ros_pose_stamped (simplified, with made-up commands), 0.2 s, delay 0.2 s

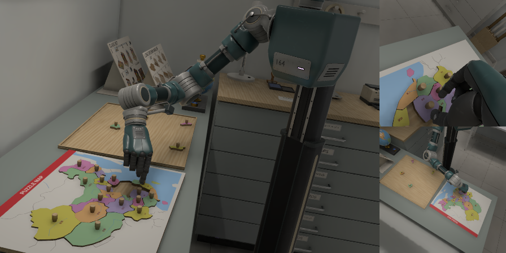R 541 -83 72, 1 3 -100, 36 93 4, 10, tips 15 29 124, 15 65 126, 7 43 71, -10 39 62, -21 39 56. Base. Camera 1081 677 564, -63 -70 -33, -76 63 14
pose: {position: {x: 0.5414, y: -0.0834, z: 0.0716}, orientation: {x: 0.182, y: 0.983, z: 0.017, w: 0.004}}
gripper: {position: 0.0099}
thumb: {thumb_x: 0.0151, thumb_y: 0.0291, thumb_z: 0.1243}
index: {index_x: 0.0150, index_y: 0.0650, index_z: 0.1260}
middle: {middle_x: 0.0068, middle_y: 0.0429, middle_z: 0.0706}
ring: {ring_x: -0.0101, ring_y: 0.0394, ring_z: 0.0615}
little: {little_x: -0.0215, little_y: 0.0393, little_z: 0.0560}
base: {forward: 0.0000, left: 0.0000, turn_left: 0.000}

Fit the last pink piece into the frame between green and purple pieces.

pose: {position: {x: 0.5010, y: -0.1491, z: 0.0759}, orientation: {x: 0.268, y: 0.963, z: 0.014, w: 0.001}}
gripper: {position: 0.0102}
thumb: {thumb_x: 0.0152, thumb_y: 0.0293, thumb_z: 0.1243}
index: {index_x: 0.0149, index_y: 0.0650, index_z: 0.1260}
middle: {middle_x: 0.0058, middle_y: 0.0434, middle_z: 0.0738}
ring: {ring_x: -0.0101, ring_y: 0.0403, ring_z: 0.0658}
little: {little_x: -0.0215, little_y: 0.0393, little_z: 0.0585}
